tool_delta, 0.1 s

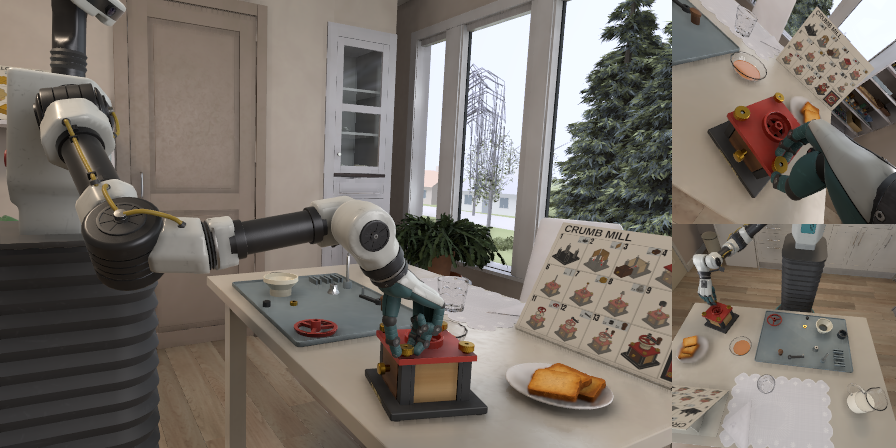R 121 282 718, 0 100 0, 84 0 54, 20, tips 15 27 124, 24 63 125, 7 62 126, -10 41 66, -21 39 60. Base. Camera 1143, 0 12 99, 100 -3 0

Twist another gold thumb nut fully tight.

R501500500500500515499t500498500i500495500m500500499r500500499l500500500 B500500500
